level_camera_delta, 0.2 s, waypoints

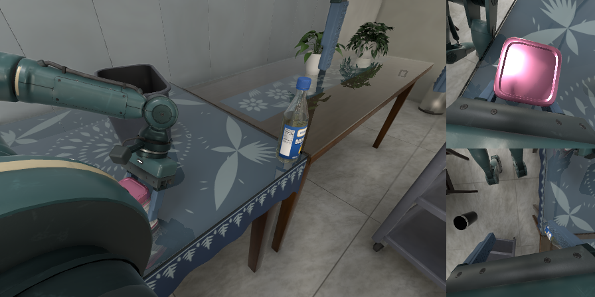R 183 71 255, 0 100 0, -76 0 65, 110. L -178 367 285, -27 88 -39, -82 0 57, 68. Camera 416, 0 60 80, 100 0 0

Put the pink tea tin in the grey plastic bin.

R500500500 L500471501500500500490
